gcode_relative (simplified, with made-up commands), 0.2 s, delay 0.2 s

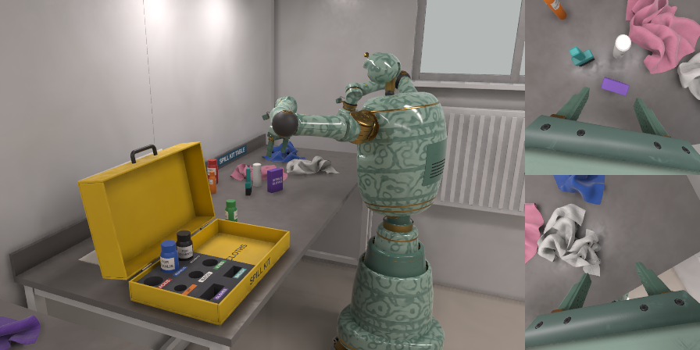R 439 -184 196, 26 0 -96, 0 -100 0, 80. L 428 317 184, 26 0 -96, 1 -100 0, 80. Base. Camera -870 1706 667, 67 -68 -30, -71 -70 -1

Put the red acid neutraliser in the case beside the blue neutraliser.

T2 G91 G1 X7.6 Y4.2 Z0.6 A0.1 B-0.5 C0.5 S79.7
M100 (base) -0.1 0.3 0.0
